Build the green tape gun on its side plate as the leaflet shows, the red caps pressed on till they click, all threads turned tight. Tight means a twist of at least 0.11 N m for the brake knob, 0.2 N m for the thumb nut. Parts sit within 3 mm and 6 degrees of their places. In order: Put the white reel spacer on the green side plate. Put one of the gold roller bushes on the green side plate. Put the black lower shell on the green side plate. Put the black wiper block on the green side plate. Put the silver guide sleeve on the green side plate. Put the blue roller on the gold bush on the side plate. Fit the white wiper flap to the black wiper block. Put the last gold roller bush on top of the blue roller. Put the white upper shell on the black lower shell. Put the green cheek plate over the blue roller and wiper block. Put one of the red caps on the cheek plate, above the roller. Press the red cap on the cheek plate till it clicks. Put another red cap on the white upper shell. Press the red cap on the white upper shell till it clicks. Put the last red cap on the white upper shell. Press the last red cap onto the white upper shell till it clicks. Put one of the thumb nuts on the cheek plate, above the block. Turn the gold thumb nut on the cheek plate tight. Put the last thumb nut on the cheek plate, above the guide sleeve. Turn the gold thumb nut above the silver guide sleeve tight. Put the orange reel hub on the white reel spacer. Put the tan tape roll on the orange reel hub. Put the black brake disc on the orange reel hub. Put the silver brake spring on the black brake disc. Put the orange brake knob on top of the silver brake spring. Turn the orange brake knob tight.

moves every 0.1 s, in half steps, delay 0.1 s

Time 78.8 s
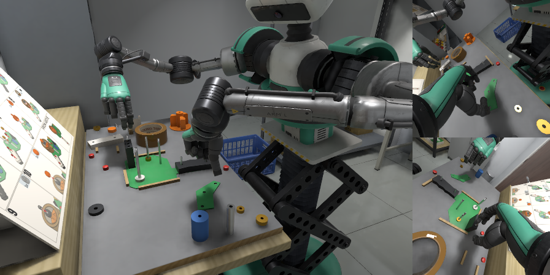C525 R438569438500600501535501406029t515523625i524566626m506568625r490541566l479539559e474551523 L500578381508600502525500403024t516481606i516426607m506457574r490460566l478461560e579527327

R495492536t500504500m500497500 L528502406501498492500t501500500i500499500
R495494536t500502499i500498499 L526506410501498492500e530506499
R493492534t501509498i499496499m500496499r500500499l500500499 L520520431501500494500t500501500
R493494534t500501500i500499500m500499500r500499500l500499500 L511532461500500496500
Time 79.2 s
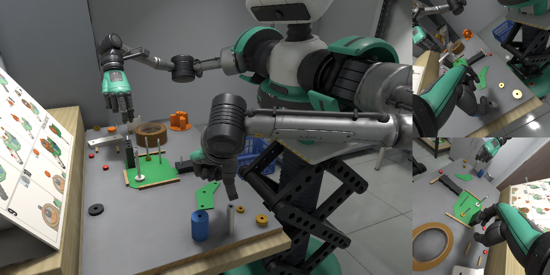C525 R437568445500600500536500407021t515528624i524564625m506564625r490541566l479539559e475551526 L506578364513599504527500404023t517480606i517426607m506457574r490460566l478461560e585529326

R493496536500498498500t500505499i500498500m500498499r500500499l500500499 L506528482
R493494536t499498501i500502501m500501501r500500501l500500501
R493492536
R493494536e506490521
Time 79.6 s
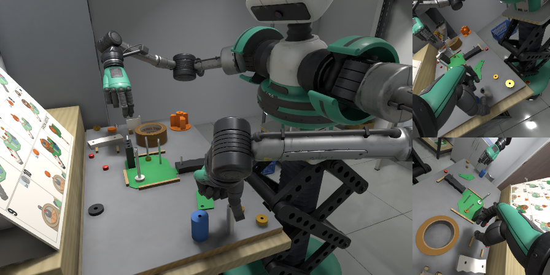C525 R435567453501600499536499407016t515532624i524562625m506563625r490540565l478539559e477550531 L507583358515599505527500404024t516480606i516426607m506457574r490460566l478461560e586530326

R495494534500498500500i500501500m500501500
R495494532
R494498528
R496502522
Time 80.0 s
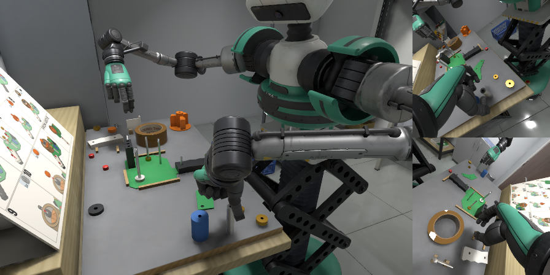C525 R434566460501600499537499407019t515530624i523564626m506564626r490540566l478539560e478549534 L507583358515599504527500404024t516480606i516426607m506457574r490460566l478461560e586530326

R498504518
R499504516
R497504514
R497504514
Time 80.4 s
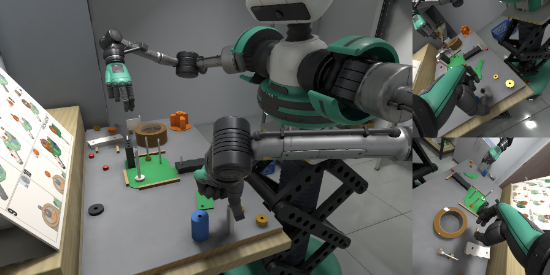C525 R434567464501600499537499407019t515530624i523564626m506564626r490540566l478539560e479549537 L507583358515599504527500404024t516480606i516426607m506457574r490460566l478461560e586530326

R499502508500498500500
R500500504
R500500500
hold
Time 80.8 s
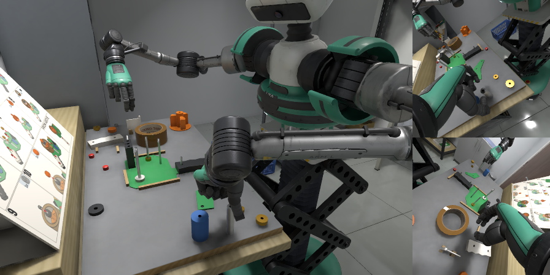C525 R433567466501600499538499408019t515530624i523564626m506564626r490540566l478539560e480549537 L507583358515599504527500404024t516480606i516426607m506457574r490460566l478461560e586530326

hold
hold
L500510500500500498500t500496500i500505500
L498522498t501490500i501510500
L498526498t501489500i501511500
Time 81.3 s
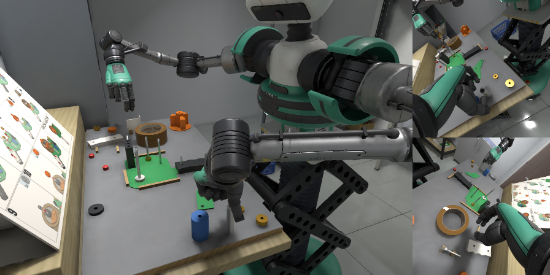C525 R433567466501600499538499408019t515530624i523564626m506564626r490540566l478539560e480549537 L507585358516599504527500404021t516479606i517428607m506457574r490460566l478461560e586530326

L500520500t501491500i501511500
L502510500t500494500i500504500
Lt500496500i500504500
L500500500t500496500i500504500
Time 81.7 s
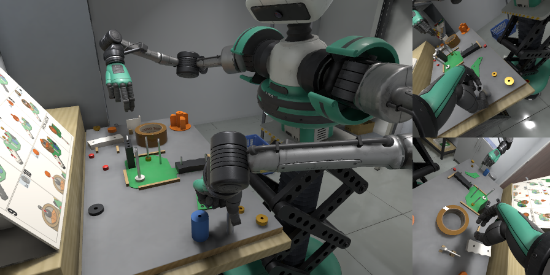C525 R433567466501600499538499408019t515530624i523564626m506564626r490540566l478539560e480549537 L507588358516599504527500404005t517468606i518439608m506457574r490460566l478461560e585530326

Lt500504500i500502500
Lt500503499i501504498m500499498r500500498l501500498
Lt500499497i501506496m500500497r500500497
Lm500500497l501500497
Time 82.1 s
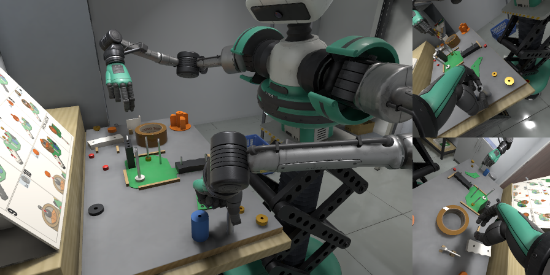C525 R433567466501600499538499408019t515530624i523564626m506564626r490540566l478539560e480549537 L507588358516599504527500404006t517470606i518441607m506456573r490460565l479461559e585530326

L502494500t501493498i501507498m500500497r500500497l501500497
L502472502m500500497r500500497
L500444502i502509497m500500497l501500498
L500416504t501494497m500500497r500500497l500500498
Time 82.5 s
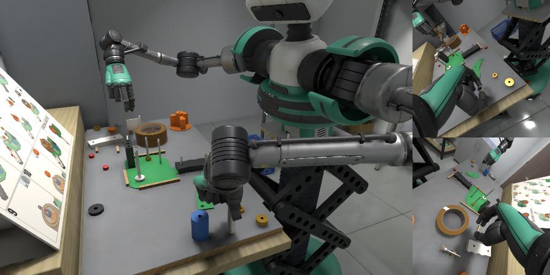C525 R433567465501600499538499408019t515530624i523564626m506564626r490540566l478539560e480549537 L507584358516599504527500404003t518467606i518442608m506457569r490460561l479461556e585530326

L497402508498496500500m500500497l500500498
L483406529498486500500e494476499
L468424551500476500500m500500497r500499498l500499498e484474505
L454454572502464500500e478474504
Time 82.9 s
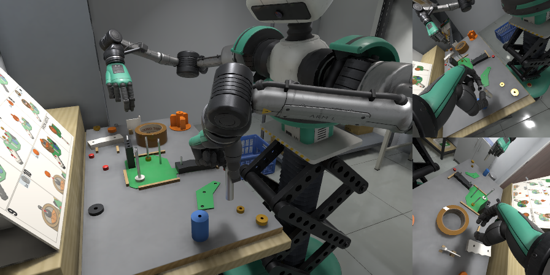C525 R433567465501600499538499408019t515530624i523564626m506564626r490540566l478539560e480549537 L505565362515599504533499406003t518467607i520442608m506457566r490460559l479461553e585527327

L447484584502456500500
L442496587500454500500m500499499r499499499l500499499
L442498589500454502500
L442500591500452502500e453470510
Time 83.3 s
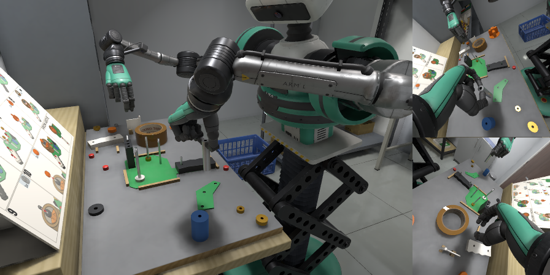C525 R433567466501600499538499408019t515530624i523564626m506564626r490540566l478539560e480549537 L493561380513599509561499421003t518467607i520442608m506456563r490459557l479459552e579522327

L440500591502452502500i501509495m500499499r500499499l500499499e446460516
L440500591502452502500e438454523
L442500589500452504500e433446532
L442502589500454504500e428434546
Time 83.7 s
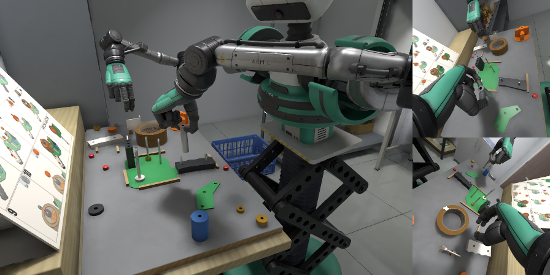C525 R433567466501600499538499408019t515530624i523564626m506564626r490540566l478539560e480549537 L480561400509599513584499447004t518467607i520442608m506455562r490458556l478458551e567514331

L442500589500454502500
L442500589500452502500
L445504586500454502500
L456512567502466502500
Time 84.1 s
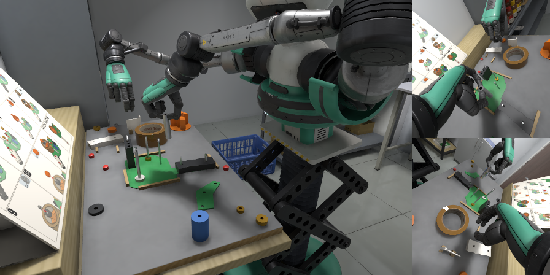C525 R433567466501600499538499408019t515530624i523564626m506564626r490540566l478539560e480549537 L468561419503599514598500478004t518467606i520442608m506455562r490458556l478458551e550500343

L470516544502478502500e458478551
L486512519500488502500
hold
L500500500
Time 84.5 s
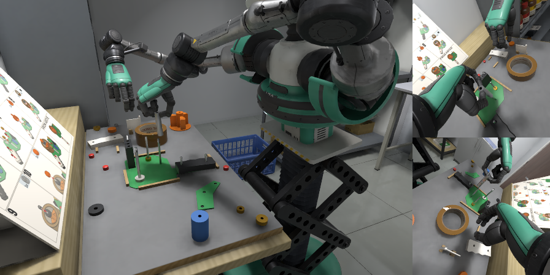C525 R433567466501600499538499408019t515530624i523564626m506564626r490540566l478539560e480549537 L462564427500599515600501492004t518467606i520442608m506455562r490458556l478458551e540494354

L500500500
L500500500500500502500
L498506496499500508500
L497510494497500512500
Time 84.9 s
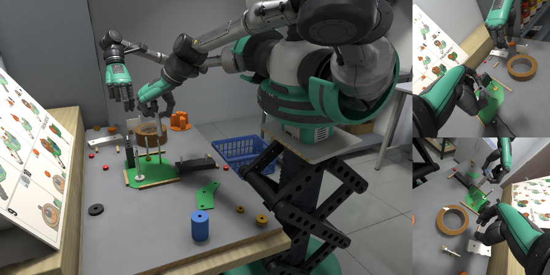C525 R433567466501600499538499408019t515530624i523564626m506564626r490540566l478539560e480549537 L462564427499599515600502492004t518467606i520442608m506455562r490458556l478458551e540494354

L498512496497500508500
L500514498500500504500
L500526500
L500538500
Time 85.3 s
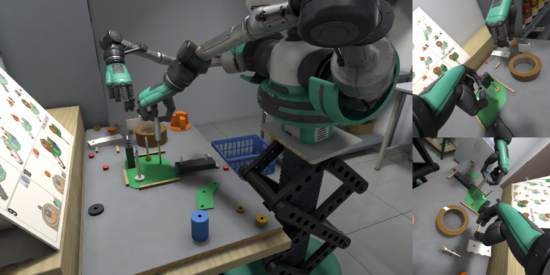C525 R433567466501600499538499408019t515530624i523564626m506564626r490540566l478539560e480549537 L461567426494599514599508492004t518467606i520442608m506455562r490458556l478458551e540494354

L500550500e482516504
L502562500e479518506
L500558500
L500554500
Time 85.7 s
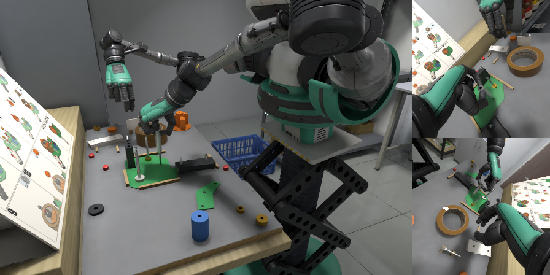C525 R433568466501600499538499408019t515530624i523564626m506564626r490540566l478539560e480549537 L461580426494599514599507492004t518467607i520442608m506455562r490458556l478458551e536499354

L500542500
L500528500
L500514500
hold
